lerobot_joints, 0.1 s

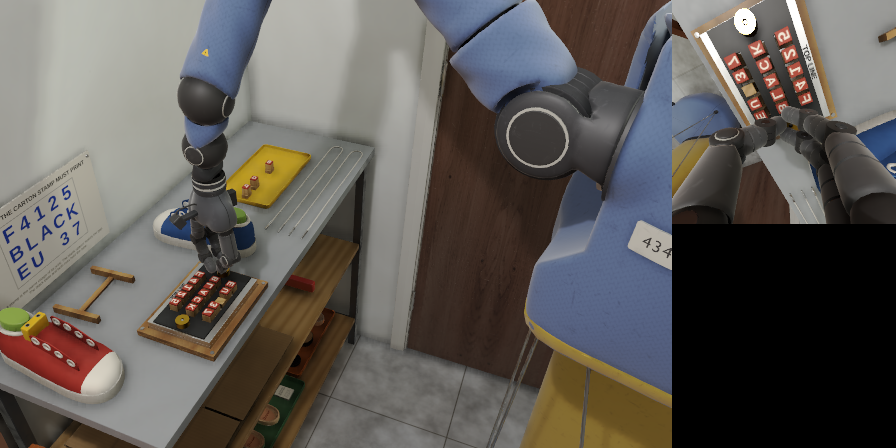R joints 2 131 -59 126 -25 9 -152, 282 -745 900, 0 -1 -100, -19 -98 1, 0, tips 0 -8 176, 15 6 177, -15 5 177. Torso joints 687. Base. Camera 856 -39 1670, -64 -47 -60, -61 80 2
{"j1.pos": 2.4, "j2.pos": 130.7, "j3.pos": -59.4, "j4.pos": 125.7, "j5.pos": -25.4, "j6.pos": 8.6, "j7.pos": -152.0, "grip.pos": 0, "thumb_x.pos": 0.0, "thumb_y.pos": -8.0, "thumb_z.pos": 175.7, "index_x.pos": 15.2, "index_y.pos": 5.8, "index_z.pos": 176.9, "middle_x.pos": -15.2, "middle_y.pos": 5.3, "middle_z.pos": 177.1, "t1.pos": 687.2, "forward.pos": 0.0, "left.pos": 0.0, "turn_left.pos": 0.0}

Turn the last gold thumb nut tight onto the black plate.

{"j1.pos": 2.0, "j2.pos": 131.3, "j3.pos": -61.3, "j4.pos": 125.9, "j5.pos": -23.4, "j6.pos": 8.4, "j7.pos": -161.9, "grip.pos": 0, "thumb_x.pos": 0.0, "thumb_y.pos": -6.9, "thumb_z.pos": 175.2, "index_x.pos": 15.2, "index_y.pos": 6.1, "index_z.pos": 177.7, "middle_x.pos": -15.2, "middle_y.pos": 6.6, "middle_z.pos": 177.6, "t1.pos": 686.4, "forward.pos": 0.0, "left.pos": 0.0, "turn_left.pos": 0.0}
